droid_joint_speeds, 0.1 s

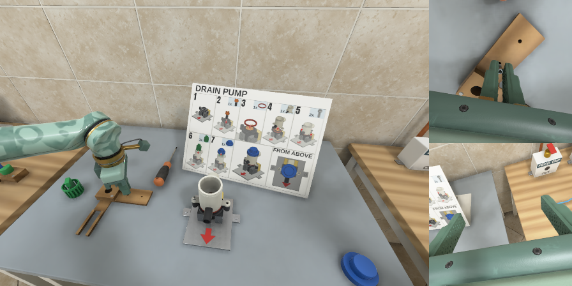R joints 67 101 -12 128 -119 96 10, 433 -422 389, 77 -7 -64, -8 -100 3, 110. L joints 103 60 -104 104 -120 92 -46, 496 320 38, -1 0 -100, -90 -45 0, 8. Torso joints 242. Base. Head 8 39. Camera 194 12 487, 77 10 -63, 13 -99 0

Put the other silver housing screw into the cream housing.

[0.01, 0.01, -0.02, 0.00, 0.01, -0.01, 0.00, 0.00, 0.31, -0.23, 0.09, 0.25, 0.01, 0.42, 0.11, 1.00, 0.000, 0.000, 0.000, 0.00, 0.00, 0.00]
